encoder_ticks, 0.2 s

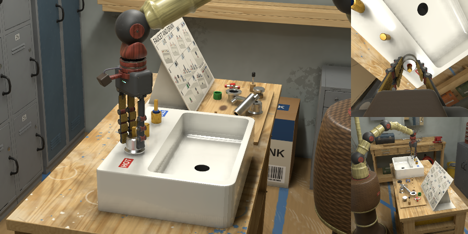R joints -58 40 16 59 0 65 162, 428 638 1015, -1 0 -100, -97 24 1, 40. Torso joints 246. Base. Camera -470 1630 1606, 57 -73 -37, -79 -62 2
1390,2505,2236,2715,2053,2783,3888,40,246,0,0,2048

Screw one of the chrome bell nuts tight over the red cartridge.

1390,2506,2235,2714,2053,2785,3885,51,246,0,0,2048
